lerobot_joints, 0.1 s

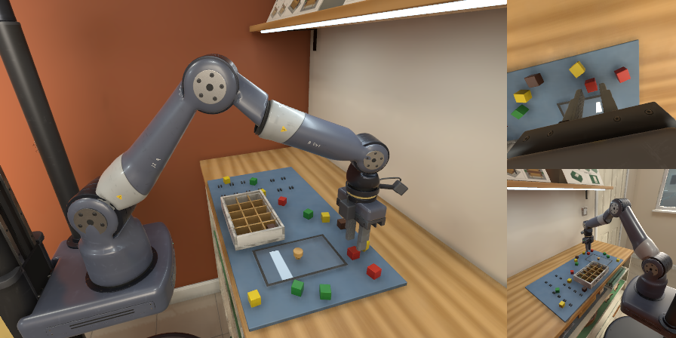R joints 15 52 60 0 67 -18, 611 -145 62, 0 0 -100, 5 -100 0, 31. Torso joints 498. Base. Camera 250 -600 509, 23 88 -42, 96 -27 -5
{"j1.pos": 14.8, "j2.pos": 52.0, "j3.pos": 60.3, "j4.pos": 0.0, "j5.pos": 67.5, "j6.pos": -17.8, "grip.pos": 28, "t1.pos": 497.9, "forward.pos": 0.0, "left.pos": 0.0, "turn_left.pos": 0.0}

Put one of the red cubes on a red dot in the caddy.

{"j1.pos": 14.8, "j2.pos": 52.6, "j3.pos": 60.9, "j4.pos": 0.0, "j5.pos": 66.3, "j6.pos": -17.8, "grip.pos": 28, "t1.pos": 497.9, "forward.pos": 0.0, "left.pos": 0.0, "turn_left.pos": 0.0}
